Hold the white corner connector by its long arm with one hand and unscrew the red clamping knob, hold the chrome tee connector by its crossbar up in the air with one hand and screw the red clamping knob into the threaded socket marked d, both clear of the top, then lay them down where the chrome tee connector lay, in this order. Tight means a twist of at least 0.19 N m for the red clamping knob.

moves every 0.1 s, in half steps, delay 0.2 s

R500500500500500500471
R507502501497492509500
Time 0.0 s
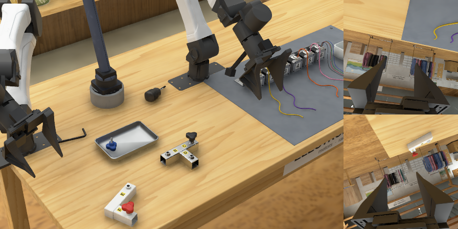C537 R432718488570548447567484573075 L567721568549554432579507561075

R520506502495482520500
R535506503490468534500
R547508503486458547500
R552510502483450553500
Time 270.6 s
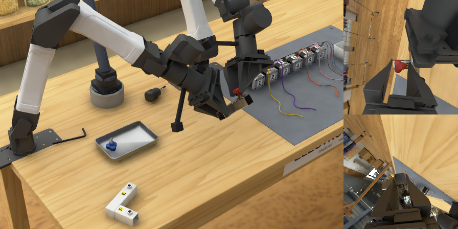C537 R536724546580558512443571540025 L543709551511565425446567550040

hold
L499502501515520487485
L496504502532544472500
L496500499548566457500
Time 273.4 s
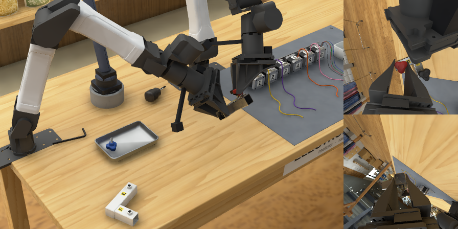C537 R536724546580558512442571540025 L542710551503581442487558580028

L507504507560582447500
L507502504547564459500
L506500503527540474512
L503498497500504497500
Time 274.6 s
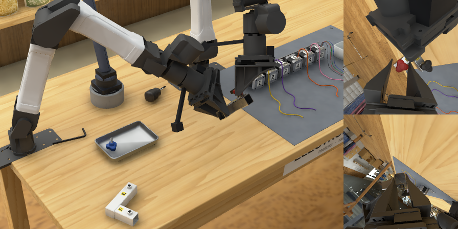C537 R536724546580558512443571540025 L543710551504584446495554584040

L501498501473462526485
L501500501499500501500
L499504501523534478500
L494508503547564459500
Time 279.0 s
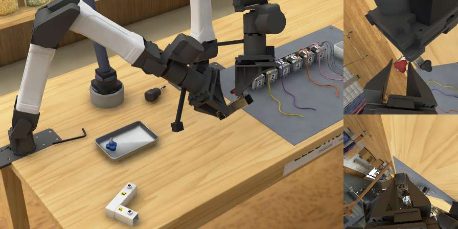C537 R536724546581558512443572540025 L543710551504584446494555584040

L503498500470460527500
L503500500484478515500
L501502501
hold
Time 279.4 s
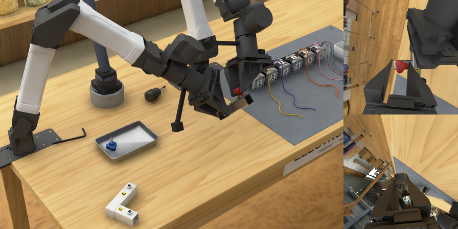C537 R536724546581558512443572540025 L543709551511565425446568550040

hold
L497502503500500500480
L497502503501502499500
L497502500507512493500
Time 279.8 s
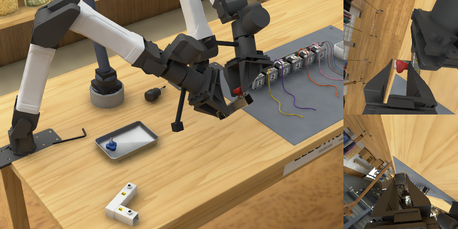C537 R536724546581558512443572540025 L544709551512563423443568546040

L497502500516522485500
L496502502521530481500
L497500503521530481490
L496500502521532481500
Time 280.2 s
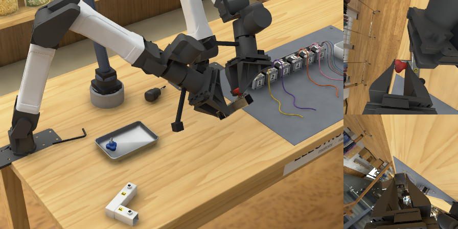C537 R536723546581558512443572540025 L543709551510566426449567553028

L499500501521530481500
L499500501521530481500
L499500501521530481500
L497500500521532481500
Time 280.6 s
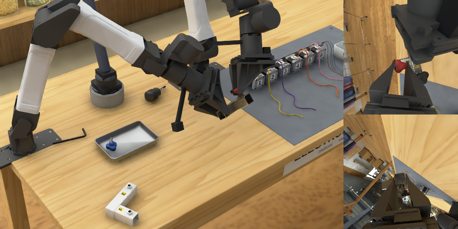C537 R536723546581558512443572540025 L543710551505576435470563571028

L497500500521532481500
L497500500521530481500
L499500501521532481500
L497500503522532482500
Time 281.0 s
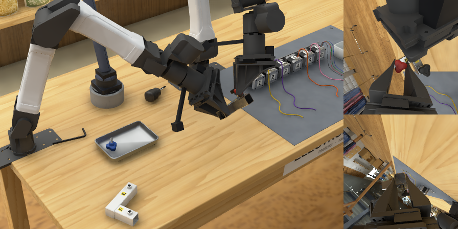C537 R536723546581558512443572540025 L543710552504584446493554584028

L497498503522532482500
L499498501521532481500
L499498501519532482500
L499500501519532482500
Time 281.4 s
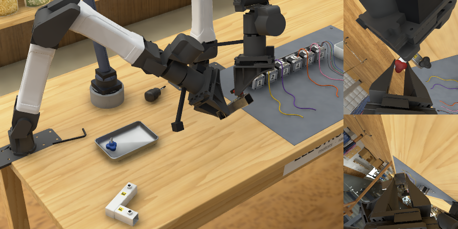C537 R536723546581558512443572540025 L543711552506591458517541590028

L499500501521534481500
L499500501521534481500
L499498501522534482500
L499498501516528485500
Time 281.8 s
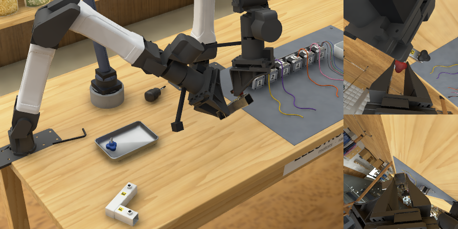C537 R536723546581558512443571541025 L543711552510595470538525589028

L499500501512522490500
L497500503510520493500
L497500503510520493500
L497500503510518493500
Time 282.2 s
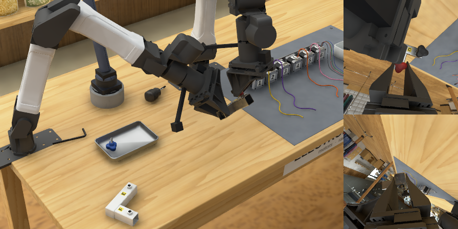C537 R536723546581557512444571542025 L543711552515596478552511585028

L499500504510518493500
R500500500500500500500 L499500501499498501500
R499502501499498501500 L499502504
hold
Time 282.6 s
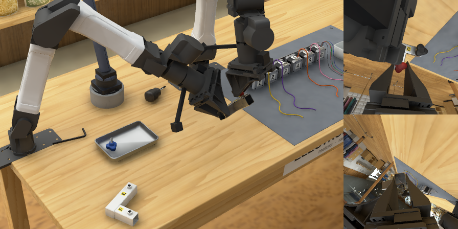C537 R536723545581557511444571543025 L543711552518596480557506582028

hold
hold
R516466509497494486500 L500494503504508493500
R526444516495492479500 L502494504510514490500
R526442516495492479500 L502496504508514491500
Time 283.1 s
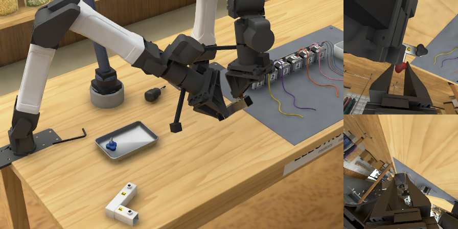C537 R536724545580559511443570543025 L543712552516597480555508583028

L497504506
L496508507508510497500
hold
hold
L497502506500500500500
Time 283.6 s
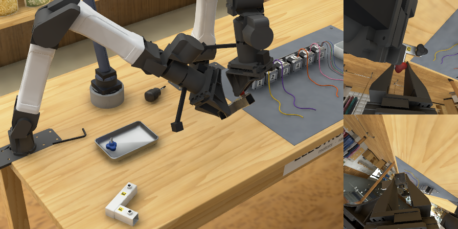C537 R537722545582556510446572544025 L544710551519596480557506582028

L500496503493492504518
L500494503493492504500
hold
hold
hold
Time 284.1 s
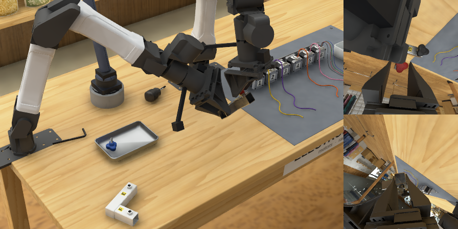C537 R537722546582556511445573541025 L544710552518596478554509584046

hold
L499478504
R513456507502496486500 L502454510499500499500
R496466496510498495500 L519430521496500496500
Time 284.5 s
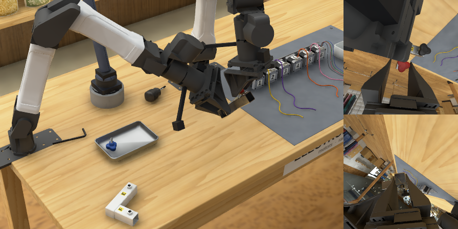C537 R537722547582556512445573540025 L544710552518596478554509584046

R472478480521502506500 L534420531490502493500
R445494457533508517500 L544428538487500493500
R426506442541510527500 L545446537488500495500
R414510437545512531500 L531470523
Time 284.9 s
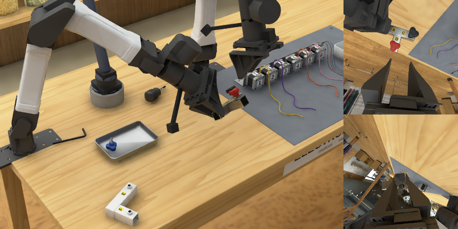C537 R531725544577562517439563547025 L548696556521594474554511583046

R416510441545512531500
R420510448544512530500 L502494504499500499500
R430512454539510525500
R454516468529506516500
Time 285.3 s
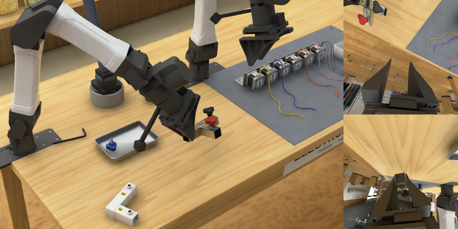C537 R510733532558575531431525568025 L553692560522593471554513583046

R480524481517504505500
R500526492508500497500
R508522500
R514512502503498491500
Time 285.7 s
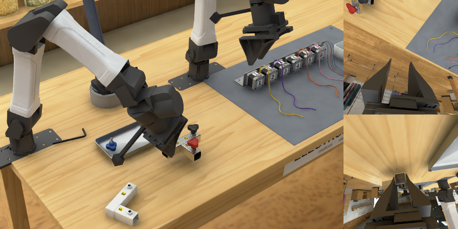C537 R499740526548577541433502574025 L553691560523593471554513583046

R516504501501500493500
R513500504501498493500
R510498501501500496500
R510496504
